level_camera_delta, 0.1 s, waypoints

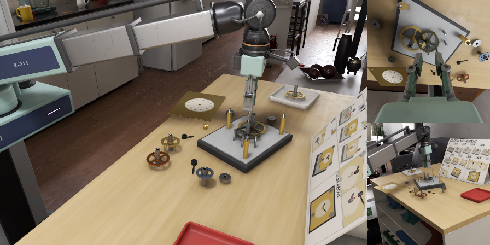R 169 357 723, 0 100 0, -33 0 -94, 27. Base. Camera 489, -1 50 87, 100 1 0

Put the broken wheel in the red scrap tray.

R500519500500499500500 B500500500
